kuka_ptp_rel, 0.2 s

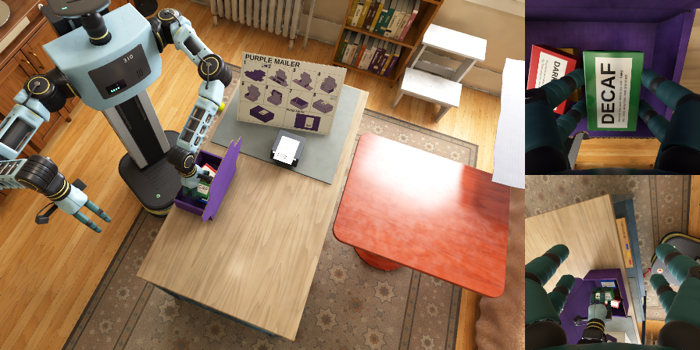R joints 80 66 -50 102 -94 107 18, 478 -351 1124, 25 6 -96, -93 -25 -26, 86, tips 19 -51 131, 19 51 131, -19 51 131, -19 -51 131. L joints 94 4 -113 74 -89 70 10, 504 -22 878, 15 8 -98, 48 -88 0, 48, tips 19 33 130, 19 -32 131, -19 -32 131, -19 32 131. Torso joints 693. Base. Camera 1009 -222 2094, -29 31 -90, 66 75 5

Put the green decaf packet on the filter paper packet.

R: PTP_REL {A1 0.00, A2 0.03, A3 0.02, A4 0.09, A5 0.03, A6 0.01, A7 0.06}
R: GRIP(85.8)
L: PTP_REL {A1 -2.42, A2 -1.01, A3 -1.27, A4 -1.83, A5 -1.34, A6 -1.85, A7 0.14}
L: GRIP(33.2)
